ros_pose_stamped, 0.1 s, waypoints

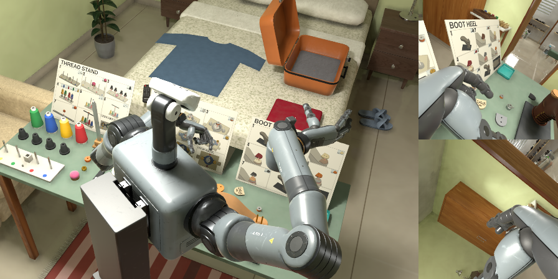R 506 -151 711, 80 60 4, 60 -80 -2, 96, tips 17 -13 122, 29 106 123, 6 107 125, -18 107 121. L 443 309 230, -30 -77 -57, -95 27 13, 41, tips 17 -5 123, 27 -81 125, 6 -44 75, -13 -40 67. Base. Camera -402 -667 1498, 49 54 -69, 78 -63 6
right_pose: {position: {x: 0.5060, y: -0.1514, z: 0.7109}, orientation: {x: -0.659, y: -0.210, z: -0.683, w: 0.234}}
right_gripper: {position: 0.0960}
right_thumb: {thumb_x: 0.0168, thumb_y: -0.0127, thumb_z: 0.1219}
right_index: {index_x: 0.0291, index_y: 0.1060, index_z: 0.1235}
right_middle: {middle_x: 0.0056, middle_y: 0.1070, middle_z: 0.1246}
right_ring: {ring_x: -0.0180, ring_y: 0.1068, ring_z: 0.1211}
left_pose: {position: {x: 0.4427, y: 0.3088, z: 0.2302}, orientation: {x: 0.556, y: -0.689, z: 0.233, w: 0.403}}
left_gripper: {position: 0.0408}
left_thumb: {thumb_x: 0.0171, thumb_y: -0.0054, thumb_z: 0.1235}
left_index: {index_x: 0.0267, index_y: -0.0813, index_z: 0.1251}
left_middle: {middle_x: 0.0056, middle_y: -0.0441, middle_z: 0.0752}
left_ring: {ring_x: -0.0131, ring_y: -0.0400, ring_z: 0.0670}
base: {forward: 0.0000, left: 0.0000, turn_left: 0.000}

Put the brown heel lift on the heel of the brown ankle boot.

right_pose: {position: {x: 0.5060, y: -0.1515, z: 0.7110}, orientation: {x: -0.659, y: -0.210, z: -0.683, w: 0.234}}
left_pose: {position: {x: 0.4427, y: 0.3088, z: 0.1402}, orientation: {x: 0.462, y: -0.761, z: 0.168, w: 0.423}}
left_gripper: {position: 0.0259}
left_thumb: {thumb_x: 0.0171, thumb_y: -0.0149, thumb_z: 0.1237}
left_index: {index_x: 0.0258, index_y: -0.0724, index_z: 0.1245}
left_middle: {middle_x: 0.0056, middle_y: -0.0441, middle_z: 0.0747}
left_ring: {ring_x: -0.0131, ring_y: -0.0400, ring_z: 0.0660}
